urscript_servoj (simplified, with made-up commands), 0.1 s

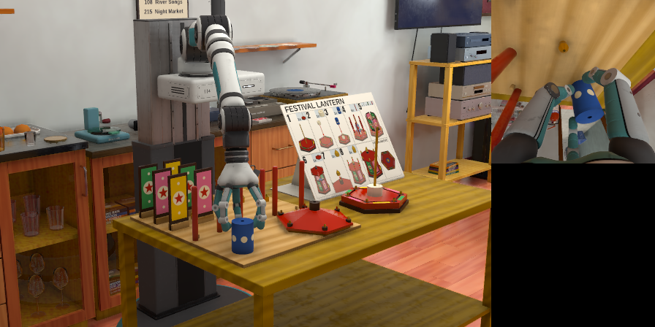R joints 31 75 50 -1 40 3, 724 -398 64, 22 -14 -97, 81 -53 26, 83, tips 0 -10 146, 35 -11 147, 41 56 147, -41 56 147, -27 -9 147. Torso joints 801. Base. Camera 1925 -1450 605, -73 65 -24, 67 75 0
servoj([0.5386, 1.3018, 0.8695, -0.0102, 0.7041, 0.0465])
rq_move(122)
set_thumb([0.000, -0.010, 0.146])
set_index([0.035, -0.011, 0.147])
set_middle([0.041, 0.056, 0.147])
set_ring([-0.041, 0.056, 0.147])
set_little([-0.027, -0.009, 0.147])
set_torso([0.801])
set_base([0.000, 0.000, 0.0000])

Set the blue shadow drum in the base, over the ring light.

rq_move(127)
set_middle([0.037, 0.051, 0.147])
set_ring([-0.037, 0.051, 0.147])
